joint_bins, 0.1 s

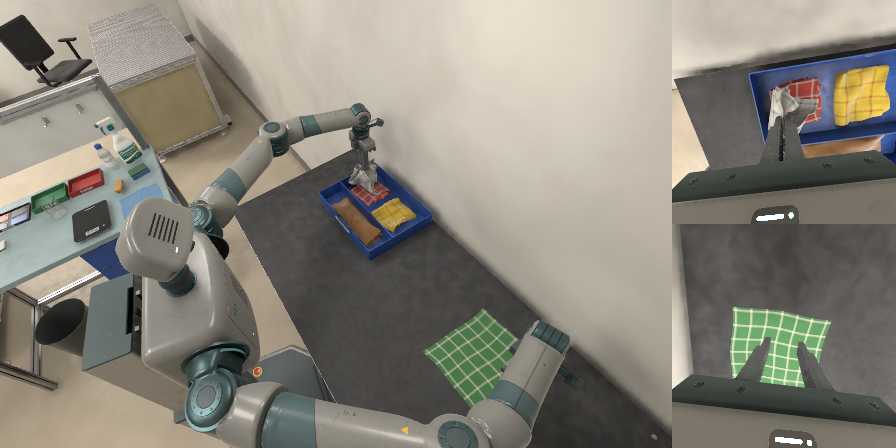R joints 98 38 -118 68 105 -71 -74, 734 -364 119, 0 0 -100, -98 -18 0, 49. L joints 89 51 -97 52 94 -83 11, 706 579 137, 0 0 -100, 18 -98 0, 4. Torso joints 752. Base. Camera 320 -497 1150, 12 63 -77, 93 -35 -13

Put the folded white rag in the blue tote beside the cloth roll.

128 128 128 128 128 128 128 98 128 127 127 131 125 129 133 0 128 128 128 128
